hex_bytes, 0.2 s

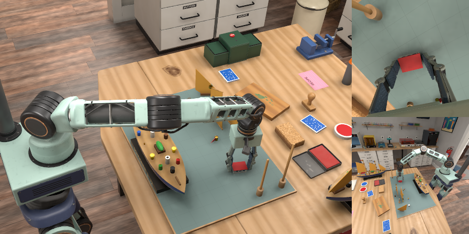R 261 1219 1045, 0 100 1, -99 0 -17, 62. Base. Camera 1254, 2 69 73, 100 -3 0

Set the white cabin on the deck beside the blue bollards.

7FE8007F5800800800D70800800800
